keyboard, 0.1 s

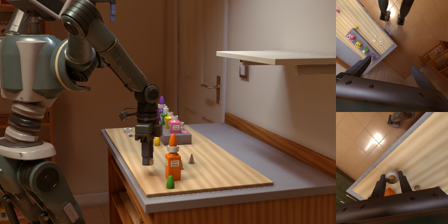R -62 401 1364, 1 100 -1, 24 0 97, 33. L -280 -40 1989, 0 100 0, -77 0 64, 110. Base. Camera 1320, 0 18 98, 100 0 0

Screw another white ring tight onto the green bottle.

R> d2 r5 w23 q3 x5
